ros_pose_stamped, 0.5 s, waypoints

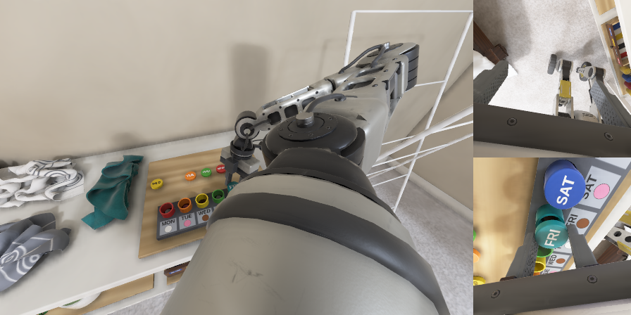R 208 -356 76, 8 24 -97, -95 33 0, 40. L 362 269 305, 0 0 -100, 0 -100 0, 110. Base. Head -66 43. Camera 74 -76 491, 30 -67 -68, -91 -41 0
right_pose: {position: {x: 0.2082, y: -0.3561, z: 0.0759}, orientation: {x: -0.576, y: 0.807, z: 0.075, w: 0.106}}
right_gripper: {position: 0.0400}
left_pose: {position: {x: 0.3616, y: 0.2692, z: 0.3054}, orientation: {x: -1.000, y: -0.001, z: 0.000, w: 0.000}}
left_gripper: {position: 0.1100}
base: {forward: 0.0000, left: 0.0000, turn_left: 0.000}
head: {pan: -1.153, tilt: 0.751}

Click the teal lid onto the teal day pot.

right_pose: {position: {x: 0.2085, y: -0.3575, z: 0.0709}, orientation: {x: -0.576, y: 0.807, z: 0.076, w: 0.106}}
right_gripper: {position: 0.0279}
left_pose: {position: {x: 0.3616, y: 0.2692, z: 0.3053}, orientation: {x: -1.000, y: -0.001, z: 0.000, w: 0.000}}
base: {forward: -0.0001, left: 0.0000, turn_left: 0.000}
head: {pan: -1.150, tilt: 0.751}
